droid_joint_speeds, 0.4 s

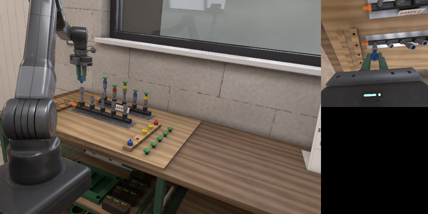R joints -35 42 64 0 74 36, 575 285 200, 0 0 -100, -1 -100 0, 21. Torso joints 478. Base. Camera -348 -562 508, 87 36 -34, 41 -91 10

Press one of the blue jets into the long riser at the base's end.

[0.01, 0.00, 0.01, 0.00, 0.00, -0.01, 1.00, 0.000, 0.000, 0.000, 0.000]
